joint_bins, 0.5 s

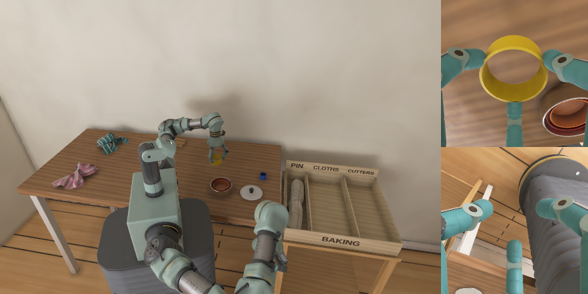R joints 125 60 -96 120 -108 128 38, 365 -290 1041, -1 0 -100, -94 35 1, 49, tips 0 -32 146, 28 16 147, -28 16 146. L joints 115 89 -97 117 -132 134 -32, 327 480 945, 0 1 -100, 98 -19 0, 62, tips 0 39 146, 34 -20 146, -34 -20 146. Torso joints 265. Base. Camera 141 -808 1880, 14 82 -55, 98 -18 -2

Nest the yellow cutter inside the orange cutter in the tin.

128 128 128 128 128 128 128 88 128 128 128 128 128 128 128 128 128 138 92 114 170 172 89 228 85 128 128 128 128 128 128 128 128 128 128 128 128 128
